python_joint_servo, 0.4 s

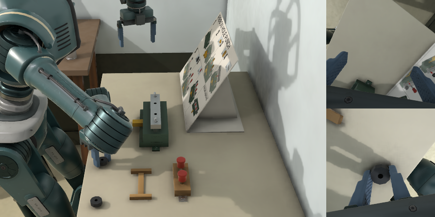R joints 68 42 -117 136 -133 76 -28, 218 -140 817, 0 0 -100, -75 -66 0, 30. L joints 92 85 -94 129 89 -88 -26, 323 338 992, -1 0 -100, 94 34 -1, 110. Torso joints 436. Base. Camera 356 -1261 1673, 3 85 -52, 100 -4 0
right.servo_j([1.184, 0.734, -2.038, 2.373, -2.315, 1.322, -0.489])
right.gripper.move(0.030)
left.servo_j([1.598, 1.479, -1.644, 2.260, 1.551, -1.538, -0.447])
left.gripper.move(0.110)
torso.move(0.436)
base.move(0.000, 0.000, 0.000)

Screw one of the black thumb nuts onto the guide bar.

right.servo_j([1.254, 0.671, -1.993, 2.379, -2.204, 1.353, -0.580])
right.gripper.move(0.024)
left.servo_j([1.598, 1.479, -1.645, 2.259, 1.551, -1.537, -0.448])
